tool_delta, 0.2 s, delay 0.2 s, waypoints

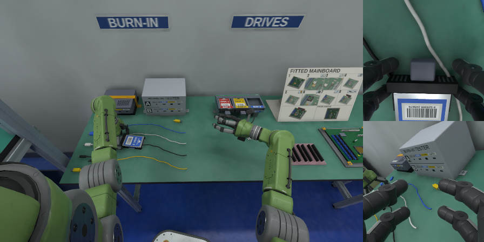R 171 557 476, -79 20 57, 59 48 65, 34, tips 19 -25 147, 18 25 147, -18 25 146, -18 -25 147. L -319 706 468, 0 100 1, 11 -1 99, 59, tips 19 40 147, 18 -36 147, -18 -47 147, -18 45 147. Base. Camera 1572, 0 76 65, 100 0 0

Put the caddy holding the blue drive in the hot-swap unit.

R500500500500500500501t500499500i500500500m500501500r500500500 L501500500500500500483t500491500i500512500m500500500r500500500 B500501501
